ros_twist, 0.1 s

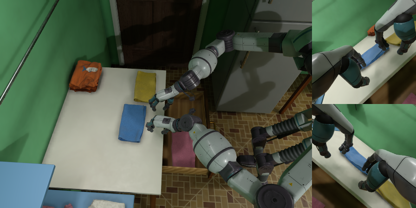R 833 -21 858, 22 6 -97, 95 22 23, 42, tips 21 27 153, 30 89 154, 6 89 155. L 833 126 860, 21 -7 -97, -95 24 -22, 41, tips 21 -27 153, 30 -89 155, 6 -89 155. Base. Camera 817 755 1963, 3 -59 -81, -100 -7 1

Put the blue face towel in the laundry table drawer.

right_twist: {linear: {x: 0.096, y: -0.015, z: -0.017}, angular: {x: 0.00, y: 0.00, z: 0.00}}
right_gripper: {position: 0.042}
right_thumb: {thumb_x: 0.000, thumb_y: 0.000, thumb_z: 0.000}
right_index: {index_x: 0.000, index_y: 0.000, index_z: 0.000}
right_middle: {middle_x: 0.000, middle_y: 0.000, middle_z: 0.000}
left_twist: {linear: {x: 0.107, y: -0.014, z: -0.016}, angular: {x: 0.00, y: 0.00, z: 0.00}}
left_gripper: {position: 0.041}
left_thumb: {thumb_x: 0.000, thumb_y: 0.000, thumb_z: 0.000}
left_index: {index_x: 0.000, index_y: 0.000, index_z: 0.000}
left_middle: {middle_x: 0.000, middle_y: 0.000, middle_z: 0.000}
cmd_vel: {linear: {x: 0.000, y: 0.000}, angular: {z: 0.00}}
